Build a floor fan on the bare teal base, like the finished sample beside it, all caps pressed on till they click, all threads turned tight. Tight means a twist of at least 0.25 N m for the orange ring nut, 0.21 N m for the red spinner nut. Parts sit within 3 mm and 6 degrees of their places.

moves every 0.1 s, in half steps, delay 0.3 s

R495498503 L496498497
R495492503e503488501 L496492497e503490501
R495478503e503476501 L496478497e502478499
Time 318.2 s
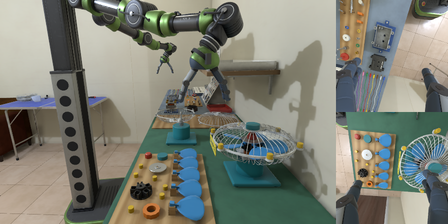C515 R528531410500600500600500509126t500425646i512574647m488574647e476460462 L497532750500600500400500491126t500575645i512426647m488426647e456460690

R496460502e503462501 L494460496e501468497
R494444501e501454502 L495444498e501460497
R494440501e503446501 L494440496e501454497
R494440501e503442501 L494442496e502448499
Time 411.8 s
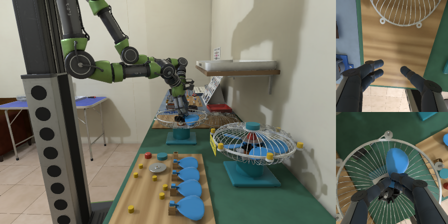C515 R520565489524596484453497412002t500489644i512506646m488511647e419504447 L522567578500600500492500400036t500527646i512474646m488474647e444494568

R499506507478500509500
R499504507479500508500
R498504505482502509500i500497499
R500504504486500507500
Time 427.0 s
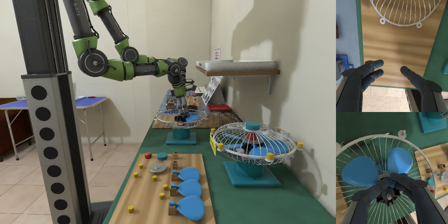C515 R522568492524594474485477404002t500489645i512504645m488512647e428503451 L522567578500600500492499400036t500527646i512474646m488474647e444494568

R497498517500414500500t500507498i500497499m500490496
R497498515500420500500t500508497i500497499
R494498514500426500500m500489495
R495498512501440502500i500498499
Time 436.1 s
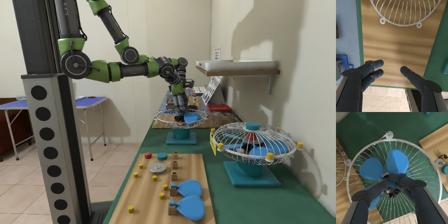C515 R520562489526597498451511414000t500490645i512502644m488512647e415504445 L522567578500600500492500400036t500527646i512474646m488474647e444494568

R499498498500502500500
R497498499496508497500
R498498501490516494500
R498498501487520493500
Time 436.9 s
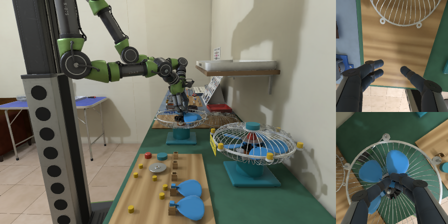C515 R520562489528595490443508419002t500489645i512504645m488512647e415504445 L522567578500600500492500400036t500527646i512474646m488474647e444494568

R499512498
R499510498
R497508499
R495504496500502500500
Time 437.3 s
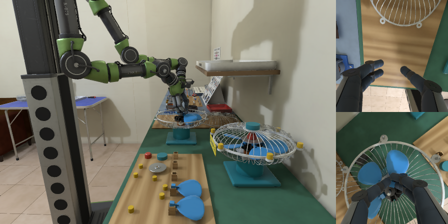C515 R520563489530595487440508420002t500489645i512504645m488512647e415504445 L522567578500600500492499400036t500527646i512474646m488474647e444494568

R493502495500504500500
R493500495497510499500
R493500495495512498500
R496498496492510497500
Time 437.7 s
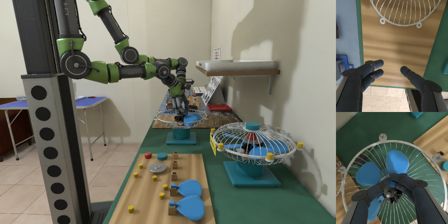C515 R519565489530595487440508421002t500489645i512504645m488512647e414504445 L523567578500600500492499400036t500527646i512474646m488474647e444494568

R497498499490506498500
R498500501488504499500
R499502503485502501500
R500502504482502505500
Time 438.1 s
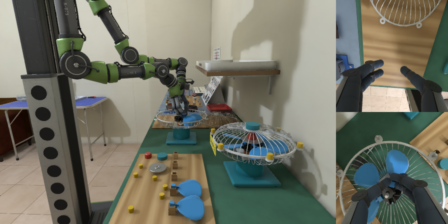C515 R519565488530594481435506424002t500489645i512504645m488512647e414504445 L522567578500600500492499400036t500527646i512474646m488474647e444494568

R501502506479500508500
R501504506479500511500
R502504508478502514500
R501504506479502515500
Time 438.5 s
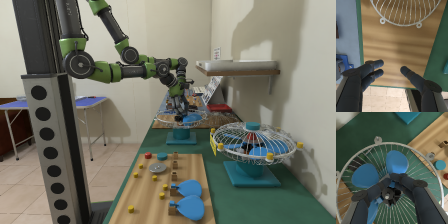C515 R519565488528592471434496425002t500489645i512504645m488512647e418504447 L522567578500600500492500400036t500527646i512474646m488474647e444494568

R502504508480502514500
R501506506481500512500
R501506506483500511500
R499506503488500511500
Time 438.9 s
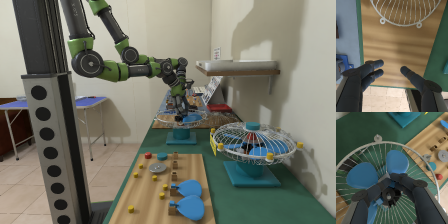C515 R519566490520589459435481427002t500489645i512504645m488512647e425503452 L523567578500600500492499400036t500527646i512474646m488474647e444494568

R501502502493500508500
hold
R499500498499500503500
hold
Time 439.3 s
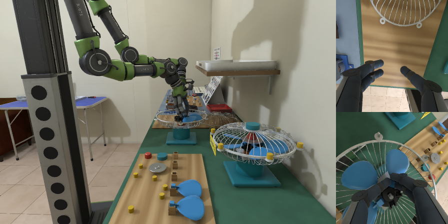C515 R520567490514586452436471429002t500489645i512504645m488512647e430502455 L523567578500600500492499400036t500527646i512474646m488474647e444494568

hold
hold
hold
hold
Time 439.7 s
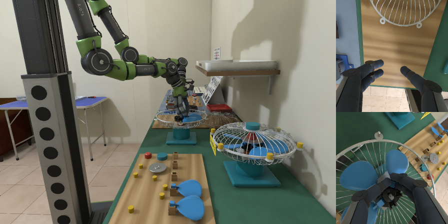C515 R520567490513586451436470429002t500489645i512504645m488512647e431502456 L522567578500600499492499400036t500527646i512474646m488474647e444494568

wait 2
R497500499500490500500
R500500500500478500500
R502500504500458500500
R504498507500442500500
R505498511502432499500
R504500512502428499500
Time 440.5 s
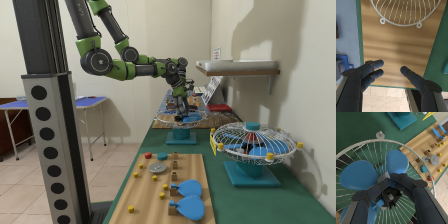C515 R520567490517586452442469424002t500490645i512504645m488512647e429502454 L523567578500600499492499400036t500527646i512474646m488474647e444494568

R504500512502426499500
R502500513500426500500t500504498
R500498513500426500500m500494498
R500498513500426500500
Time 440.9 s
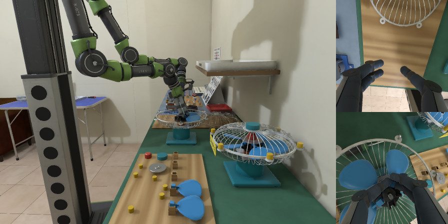C515 R521567493534587463477470407001t500490645i512504645m488512647e425503451 L522567578500600499492499400036t500527646i512474646m488474647e444494568

R497498513500426500500i500499500m500493498
R495498512500428500500t500505498i500498499m500491497
R494498510502434499500t500506497i500497499
R494498510502440499500t500507497i500497499m500490496
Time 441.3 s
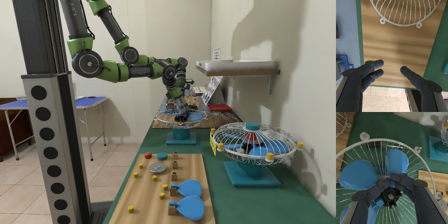C515 R522568495546587482519470407001t500490644i512504645m488512647e423503449 L522567578500600499492499400036t500527646i512474646m488474647e444494568

R495500507500456500500t500506498i500499500
R497498504500472500500t500503499i500501500m500494498
Rt500501499i500501500m500498499
R499498498t500499500m500501500
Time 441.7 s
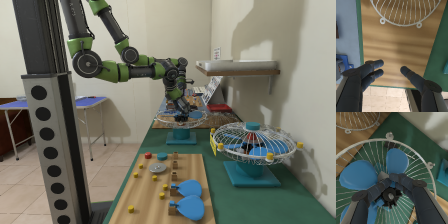C515 R521567498550586502554470421000t500491644i512502644m488512648e424503449 L523567578500600500492499400036t500527646i512474646m488474647e444494568

R500494496t500498500i500502500m500502500
R500486496t500497500i500504500m500503500
R500468496t500497500
R498452496t500497500i500505501m500503500
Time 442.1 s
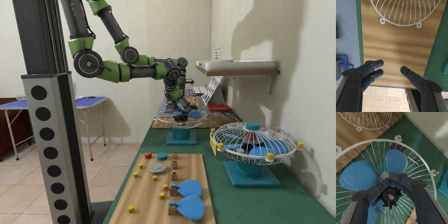C515 R521567498550587506560470426002t500490644i512503644m488514648e425503449 L522567578500600500492499400036t500527646i512474646m488474647e444494568

R498438487t500496500i500509501m500503499
R496434475500502500500t500496501i500509502m500501499
R492440444499504503500
R487450412501506506500i500504501
